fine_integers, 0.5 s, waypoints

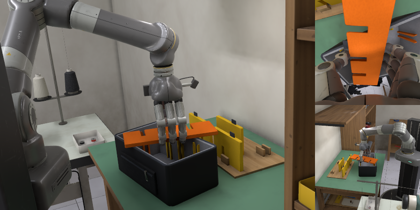R 376 -330 144, 0 0 -100, -96 -27 0, 93, tips 0 -62 176, 30 55 178, 0 55 178, -30 55 178. Base. Camera -679 -479 559, 94 16 -30, 14 -99 -10
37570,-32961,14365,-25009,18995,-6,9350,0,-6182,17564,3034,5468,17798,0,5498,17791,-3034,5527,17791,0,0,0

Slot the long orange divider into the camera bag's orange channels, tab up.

38818,-31081,15964,-25708,18030,-22,7850,0,-2687,17169,3034,3373,17602,0,3507,17599,-3034,3537,17600,-1,0,2
